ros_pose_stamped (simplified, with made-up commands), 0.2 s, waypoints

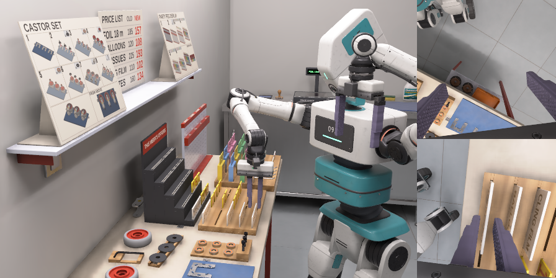R 398 -117 89, 0 0 -100, 78 -63 0, 22. L 330 300 444, 0 0 -100, 0 100 0, 128. Base. Camera 1277 1258 807, -43 -86 -27, -89 45 -1
right_pose: {position: {x: 0.3977, y: -0.1171, z: 0.0886}, orientation: {x: -0.903, y: -0.430, z: -0.001, w: 0.000}}
right_gripper: {position: 0.0219}
left_pose: {position: {x: 0.3297, y: 0.3000, z: 0.4437}, orientation: {x: 0.000, y: 1.000, z: 0.000, w: 0.000}}
left_gripper: {position: 0.1280}
base: {forward: 0.0000, left: 0.0000, turn_left: 0.000}

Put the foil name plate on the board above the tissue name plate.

right_pose: {position: {x: 0.3980, y: -0.1176, z: 0.0753}, orientation: {x: -0.903, y: -0.430, z: -0.001, w: 0.001}}
left_pose: {position: {x: 0.3297, y: 0.3000, z: 0.4436}, orientation: {x: 0.000, y: 1.000, z: -0.001, w: 0.000}}
base: {forward: 0.0000, left: -0.0001, turn_left: 0.000}
